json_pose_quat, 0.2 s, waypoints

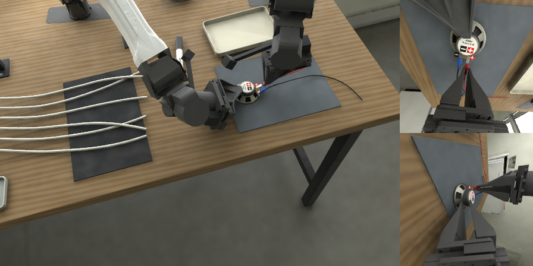R 416 124 809, -20 88 -44, -9 43 90, 15. L 396 199 818, -1 13 -99, -100 -6 1, 8. Camera 942 31 1522, -50 0 -86, 7 100 -4
{"right": {"position": [0.416, 0.124, 0.809], "rotation": [0.060, 0.089, -0.844, -0.526], "gripper": 0.015}, "left": {"position": [0.396, 0.199, 0.818], "rotation": [0.041, -0.725, 0.686, 0.049], "gripper": 0.008}}

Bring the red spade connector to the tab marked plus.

{"right": {"position": [0.415, 0.123, 0.809], "rotation": [0.057, 0.088, -0.848, -0.520]}, "left": {"position": [0.398, 0.197, 0.821], "rotation": [0.042, -0.725, 0.686, 0.043], "gripper": 0.000}}
